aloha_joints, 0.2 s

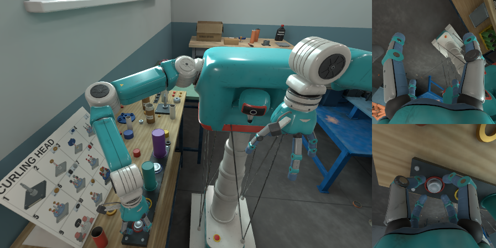R joints 55 70 -73 94 -98 69 65, 448 -398 40, 0 1 -100, -88 48 0, 48, tips 0 -31 123, 31 0 123, 0 31 123, -31 0 123. L joints 106 23 -66 78 -75 100 -10, 418 -22 355, 0 0 -100, 0 -100 0, 126, tips 0 73 123, 73 0 123, 0 -73 123, -73 0 123. Torso joints 528. Base. Camera 768 -230 663, -82 -4 -57, -6 100 2
[1.842, 0.397, -1.153, 1.369, -1.318, 1.752, -0.175, 1.00, 0.000, 0.073, 0.123, 0.073, 0.000, 0.123, 0.000, -0.073, 0.123, -0.073, 0.000, 0.123, 0.952, 1.219, -1.269, 1.643, -1.706, 1.201, 1.131, 0.38, 0.000, -0.031, 0.123, 0.031, 0.000, 0.123, 0.000, 0.031, 0.123, -0.031, 0.000, 0.123, 0.528, 0.000, 0.000, 0.000]

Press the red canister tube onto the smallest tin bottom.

[1.842, 0.398, -1.153, 1.369, -1.318, 1.752, -0.175, 1.00, 0.000, 0.073, 0.123, 0.073, 0.000, 0.123, 0.000, -0.073, 0.123, -0.073, 0.000, 0.123, 0.976, 1.249, -1.253, 1.675, -1.681, 1.234, 1.135, 0.38, 0.000, -0.031, 0.123, 0.031, 0.000, 0.123, 0.000, 0.030, 0.123, -0.030, 0.000, 0.123, 0.528, 0.000, 0.000, 0.000]
